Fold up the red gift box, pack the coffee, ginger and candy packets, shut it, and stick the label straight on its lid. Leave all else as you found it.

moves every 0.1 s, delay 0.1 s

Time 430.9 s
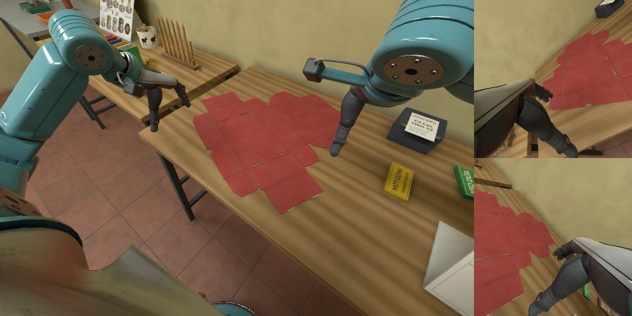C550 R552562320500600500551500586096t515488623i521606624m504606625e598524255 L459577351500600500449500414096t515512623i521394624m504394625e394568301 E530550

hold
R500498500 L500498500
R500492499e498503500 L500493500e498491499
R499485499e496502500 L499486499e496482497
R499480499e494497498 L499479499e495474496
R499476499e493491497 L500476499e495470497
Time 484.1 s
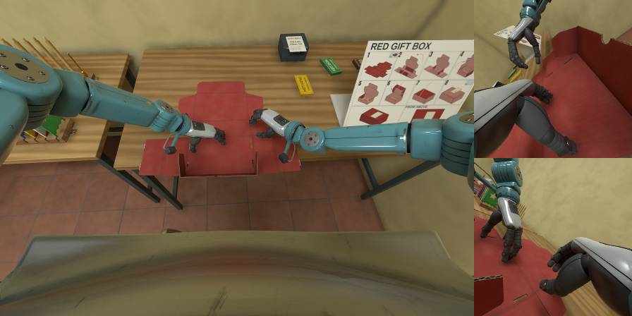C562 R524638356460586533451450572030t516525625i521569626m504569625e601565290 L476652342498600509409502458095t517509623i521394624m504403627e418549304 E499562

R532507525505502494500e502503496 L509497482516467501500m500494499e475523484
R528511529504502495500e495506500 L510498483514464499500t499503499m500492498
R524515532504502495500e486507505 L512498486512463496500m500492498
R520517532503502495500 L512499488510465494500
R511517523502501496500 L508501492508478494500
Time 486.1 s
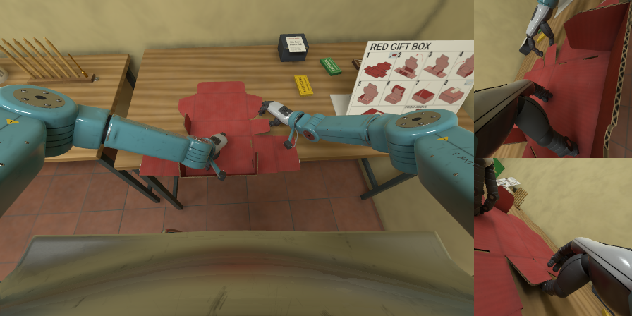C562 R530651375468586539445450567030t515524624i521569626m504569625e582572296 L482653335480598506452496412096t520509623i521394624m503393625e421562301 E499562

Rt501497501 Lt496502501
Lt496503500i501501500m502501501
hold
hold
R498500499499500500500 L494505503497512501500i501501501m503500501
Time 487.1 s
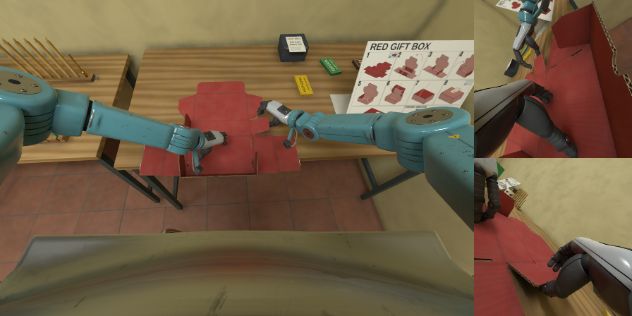C562 R527648373467587536445451568033t514521625i521569626m504569625e585570296 L477652340484598515417495445096t516512623i521395624m504399626e415554303 E499562

R495492501 L492509510496525498500m503493500
R496493501t503503500 L495511509492519496500i500501500m502491499
R496494501 L497514507488511495500i499500500m502490499e531495510
R495494502499500500500t502503500 L498516503485505495500i499499500m501488499e527507506
R488490502498500501500e501496502 L497516499487502498500m500486500e520511502
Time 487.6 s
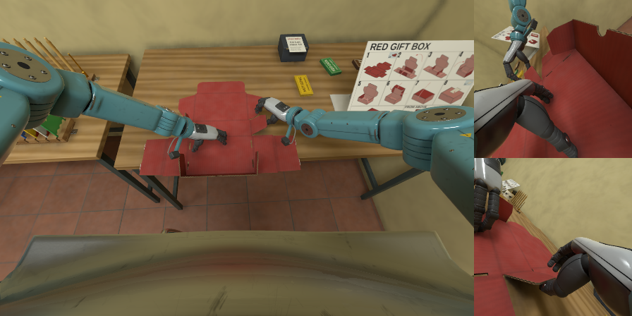C562 R524643373467588535445452569030t516524625i521569626m504569625e588568297 L476653345502600505404503471096t516512623i521394624m506400625e422550306 E499562

R480485502498500501500e499497502 L498516497491501501500m499484500e516509501
R471487501497499500500e493499503 Lt499500500m499483500e513507501
R467493501497498500500t500502500e485500507 Lm498482499
R464501501497497500500e477504507 Lm498482499
R466508502497497501500e472510503 Lm498482499
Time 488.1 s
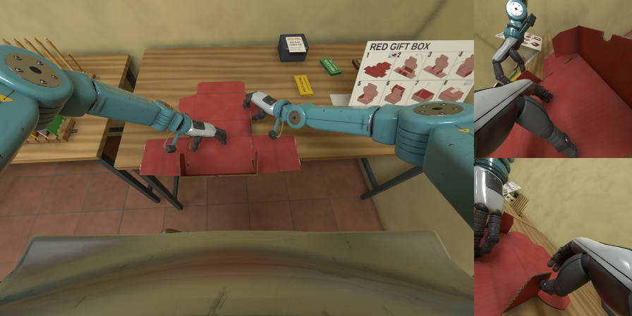C562 R508639372465589529443455569030t516524625i521569626m504569625e582568299 L476653345503600502404503471096t515514622i521394624m505387624e423551306 E499562

R470515501498498501500
R475521500498498500500 Lm499497500
R480522501499498500500t500501499 Lt501497501m499502501
R485519503499498499500 Lt501496501m499505502
R492513502 Lm500508502
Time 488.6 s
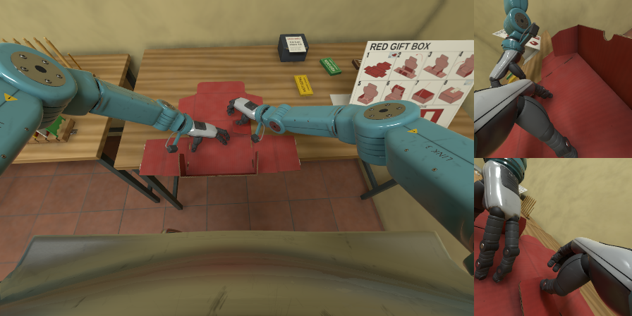C562 R498648372464590526441457568028t516526624i521569626m504569625e564571301 L476654345501600501404502471096t514515622i521394624m504381623e424550306 E499562

Rt500499500 Lt501495501i501500500m500510503
Rt500497500 Lt502494502m500512503
R500504501500500500500 Lt502493502m500514504
Rt500496501 Lt502492503m500517504
Lm500519504
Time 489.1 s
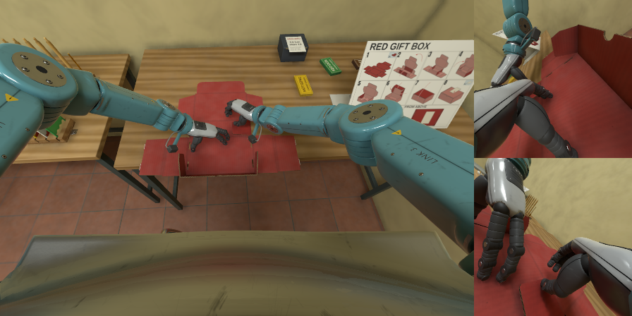C562 R497648372464590526440457568028t516527623i521569626m504569625e562571301 L476654345502600501404502471096t514516621i521395624m504382623e424550307 E499562

Rt499495502 Lt502491503m500521504
Lm501523504
Rt499495501 Lm501524504
Rt499498501i500498500m500499500 Lt502490503m501525504
R502501498503495495500t499503500i500494500m500495500 Lt502488504i501499499m501526504
R505496496507487488500 Lt502487504m501527504
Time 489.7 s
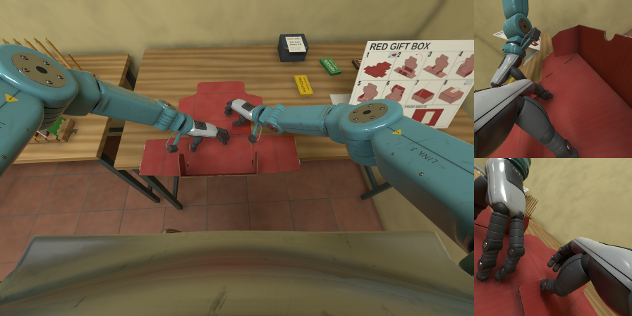C562 R498648371467591527435458563024t515528624i521566626m504567625e562570301 L476654345502600501404503472096t515516621i521395624m504387623e424551306 E499562

R507491496509483484500t500504500i500494500m500495500 Li501500500m501528504
R508489497508482484500t500504500i500494500m500495500e509475511 Lt502486504i501503501m500529503
R511491497506481484500i500494500m500495500e502471512 Lt502485504i500501501m500529503
R514492497504480483500t500503500i500494500m500495500e496468512 Lt502485504i499499500m500529502
R515494498503481483500t500504500i500494500m500495500e492470510 Lt502485504m501528503
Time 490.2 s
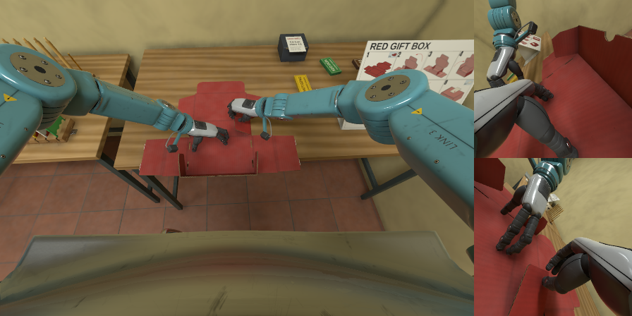C562 R503643370483594530410473534013t515532624i521560626m504560625e565557307 L476653345503600501404503472096t515514622i522395624m504392624e424550306 E499562

R516496498503482484500t500504500i500498499m500495500e491476507 Lt502484504m501528502
R517500498502484486500t500504500m500495500e493483504
R518503497501486488500t500504500m500495500e496489503 Lt501484503m501526502
R518506497501487489500t500504500m500495500e499495501 Lt501484503m500524502
R519508496501488489500t500504500i500487497e501497501
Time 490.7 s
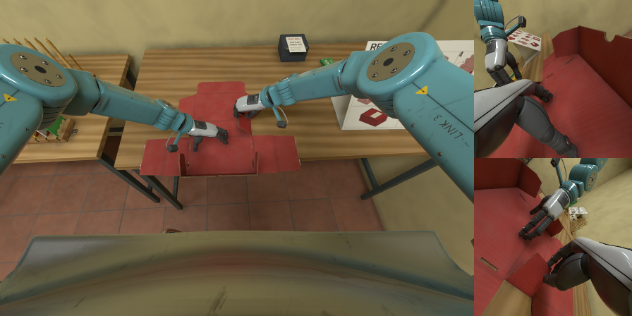C562 R510640369496594533400494504009t515539624i521574628m504552625e563548310 L477653345503600502404503472096t516510623i521394624m504397625e424551307 E499562

R517509498500492491500t500504500i500485497e501500500 Lt501486503m500522502
Rt500504500i500490498
Rt500505498i499486497m500502501 Lm501519503
Rt501515493i499478494m500499499
Rt501512495i499480495 Lt501489503m501517503
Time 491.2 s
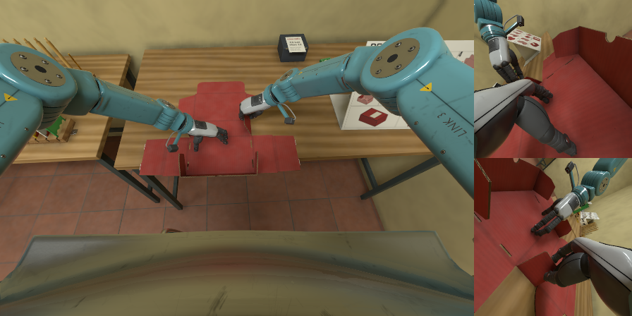C562 R513640369499594533400499500000t517547622i521568627m504544622e563547310 L477653346503600502404503472096t516508624i521394624m504398626e424550307 E499562

Rt500501499i500487497m500503502 Lt501490502m500517502
Rt498493503i500491498m500507504 Lt501491502m500516502
Rt498492503 Lt500492501m500515502
Lt500493501m500514502
R501507499 Lt500493501m500513502
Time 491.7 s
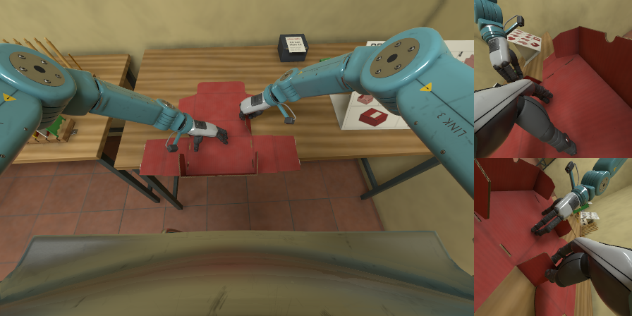C562 R514641369500594533400500500000t517546622i522567627m505542621e563547310 L477653345503600502404503472096t516508624i521394624m504398626e424550307 E499562

Lt500494501m500512502
hold
Lt500495501m500511502
Lm500510502
Lt501496501m500509502
Lt500497500m500508502
Lt500499499m500507502
hold
Lm500506502
Lm500505502
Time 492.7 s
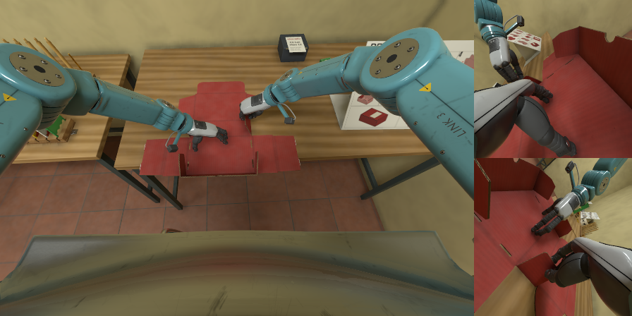C562 R514641369500594533400500500000t517546622i522567627m505542621e563547310 L476653345503600501404503471096t515508623i521394624m504397626e424550307 E499562

Lt501499500
Lm500504502
Lm500504502
Lm500503502
hold
Lm500502502
hold
Lm499501501
Lm499500501
hold
Lm499500502
Lm499499502
hold
Lm499498502
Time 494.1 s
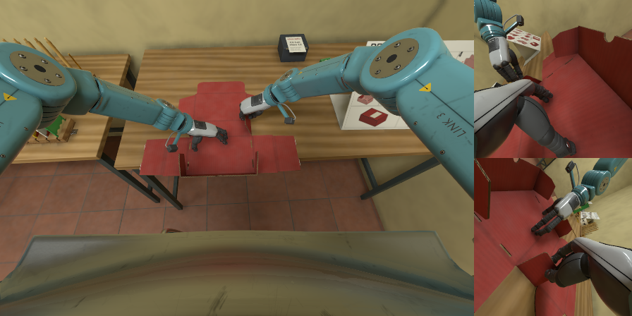C562 R514641369500594533400500500000t517546622i522567627m505542621e563547310 L476653345502600501404503472096t515508623i521394624m504396626e424550307 E499562

hold
hold
Lm499497501
hold
Lt502500500
Lm499496501
hold
hold
Lm499496500
Lm499495500
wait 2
Lm499495501
hold
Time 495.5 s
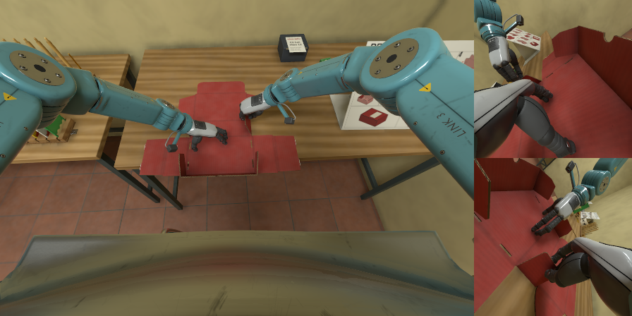C562 R514641369500594533400500500000t517546622i522567627m505542621e563548310 L476653345502600501404502472096t516507622i521394624m504395626e424550307 E499562

Lt502501500
Lm499494501
hold
hold
hold
Lm498493500
hold
hold
hold
Lm498492499
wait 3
Lt503501500
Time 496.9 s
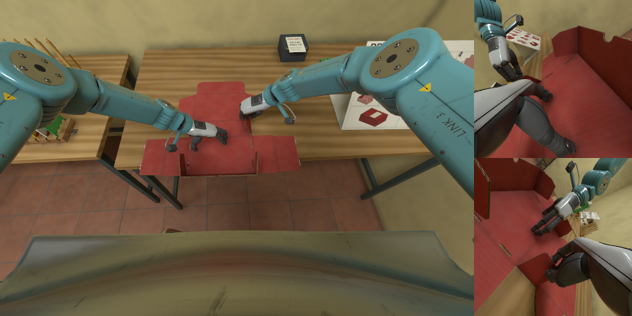C562 R514641369500594533400500500000t517546622i522567627m505542621e563547310 L476653345501600501404502472096t516507622i521394624m504392625e424550307 E499562

hold
hold
Lm499494501
Lm499495501
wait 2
Lm499495501
Lm499496501
hold
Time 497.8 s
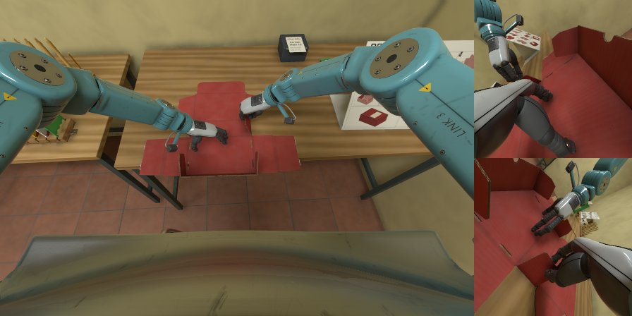C562 R514641369500594533400500500000t517546622i522567627m505542621e563548310 L476653345502600501404502472096t516507622i521394624m504392625e424550307 E499562

hold
hold
hold
hold
Lm499496500
hold
Lm498497500
hold
hold
Lt503501500
hold
Lm499498501
hold
hold
hold
Lm499498501
hold
hold
Lm499499501
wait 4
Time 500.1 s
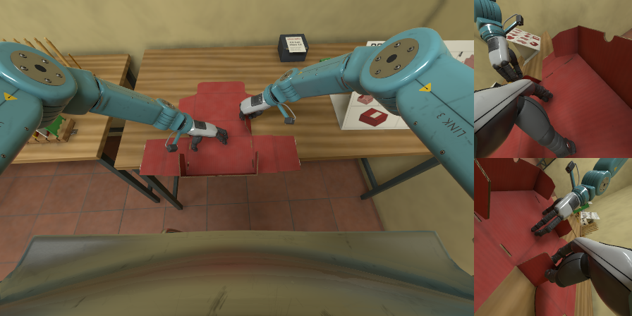C562 R514641369500594533400500500000t517546622i522567627m505542621e563547310 L476653345502600501404502472096t516507622i521394624m504393625e424550307 E499562

hold
Lm499499502
hold
hold
hold
Lt503501500m499499501
hold
hold
Lm500500501
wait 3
R501502500
R501497500t498494501i499492498m499510504
R500493501500500500500t498487502i499496498m499516504 Lm499500501
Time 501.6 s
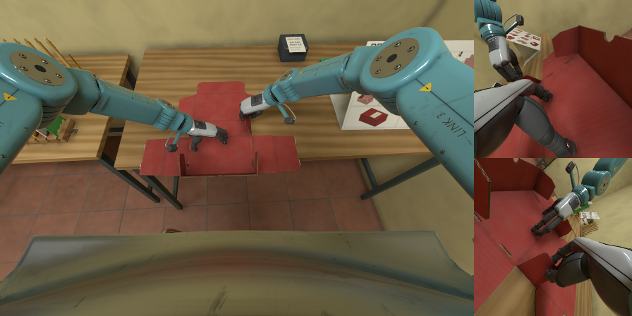C562 R514640368500595533400500500000t517545622i522568627m505542621e563546310 L476653345502600501404502472096t516508622i521394624m505394625e424550306 E499562

R499491502500501500500t498480502i499501498m499521504
R498492502t498481502i500501498m499526505
Ri500501499m500520503 Lm499499502
Rt500495500m500517502
R499501502m500516502
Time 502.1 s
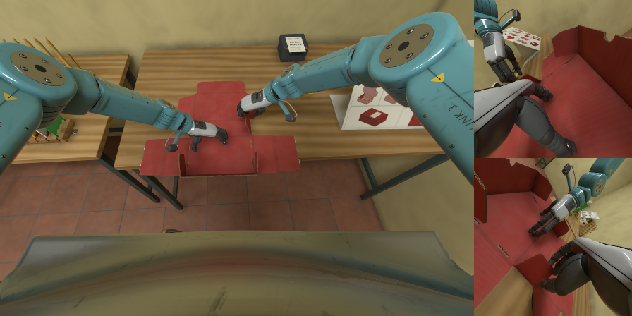C562 R514637368501594533400500501028t515525625i522574626m504562623e564543310 L476653345502600501404502472096t516508622i521394624m504394625e424550306 E499562

R498504502i499493499m500516502e502507499
R499508502i499490498m500516503
R500510501i499488498m500516503 Lm498499501
R501511501i499485498m500515504
R502513501i499483497m500515504
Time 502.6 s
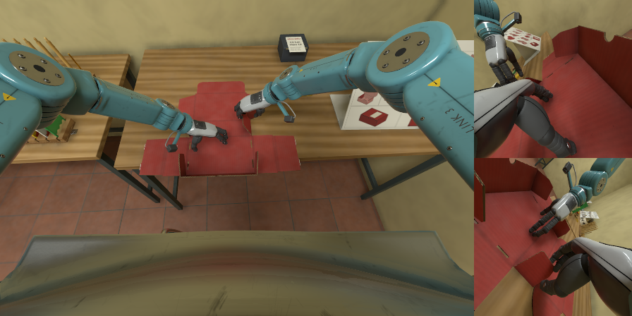C562 R513639369500594533400500501034t515524624i522579626m504568622e564547310 L476653345502600501404502472096t516508622i521394624m504393625e424550307 E499562

R503513501i498481497m500514505e501513497
R505512501i498478496m500515505e502510498
Ri499476495
Ri499474495m500515506
Ri499472494 Lm499500501
